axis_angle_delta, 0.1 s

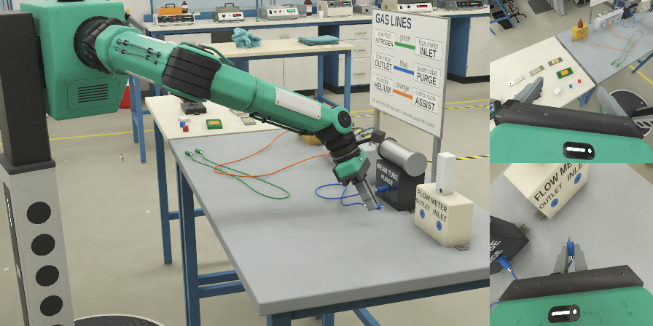R 498 -739 62, 30 -36 -88, -78 -62 -1, 13. L 417 514 364, 57 -57 -59, -79 -58 -20, 110. Base. Camera -436 -1774 602, 48 83 -30, 86 -51 -3

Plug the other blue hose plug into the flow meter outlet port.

right position: -0.7 -1.4 0.1; rotation: 0.00 0.01 1.00 9.5; gripper: 0.0
left position: 0.0 0.0 0.0; rotation: 0.87 0.46 0.16 0.1
base: 0.0 0.0 0.0
